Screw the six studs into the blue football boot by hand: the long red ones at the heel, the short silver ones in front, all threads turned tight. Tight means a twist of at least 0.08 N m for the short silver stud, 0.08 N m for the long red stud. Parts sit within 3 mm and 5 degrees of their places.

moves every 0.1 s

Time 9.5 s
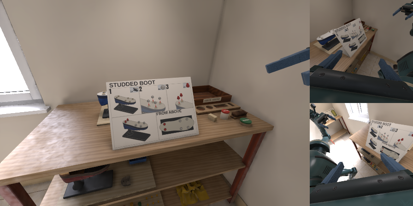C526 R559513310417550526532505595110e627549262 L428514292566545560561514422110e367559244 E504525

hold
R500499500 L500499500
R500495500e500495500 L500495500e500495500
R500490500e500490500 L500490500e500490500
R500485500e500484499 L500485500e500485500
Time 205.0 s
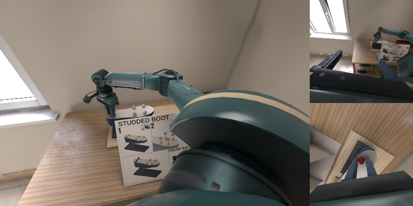C539 R442618373500600500412500548024e514558352 L406509203484545588598514510110e414554125 E446538

R499500500500446500500
R500500500500445500500
R500500500500446501500
R500500500500446501500
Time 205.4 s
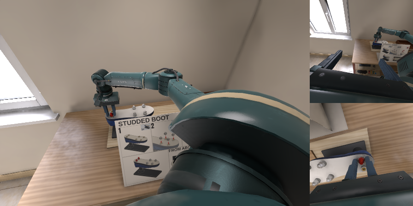C539 R442618373500600500402500480024e514557352 L406509203484545588598514510110e414554125 E446538

R500500500501446500500
R500500500501446500500
R500500500500454500500
R500500500500474500500
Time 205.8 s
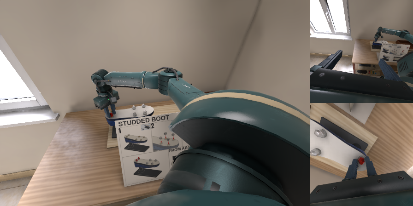C539 R442618373500600500447500415024e514556352 L406509203484545588598514510110e414554125 E446538

hold
hold
R500500500500501500487
hold
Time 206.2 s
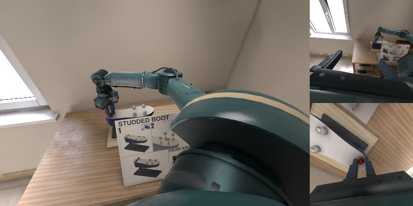C539 R442618373500600500449500414017e514556352 L406509203484545588598514510110e414554125 E446538

hold
hold
R500500500500501500500
R500500500500518500494
R500500500500541500500
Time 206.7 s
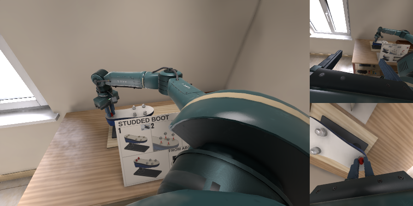C539 R442618373500600500440500420016e514556352 L406509203484545588598514510110e414554125 E446538

R500500500499553500500
R500500500499556500500
R500500500500557500500
R500500500500556500500
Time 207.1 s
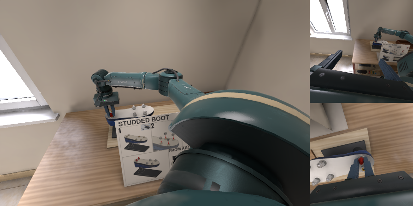C539 R442618373500600500401500489015e514557352 L406509203484545588598514510110e414554125 E446538

R500500500499556499500
R500500500499556499500
R500500500500556500500
R500500500500557500500
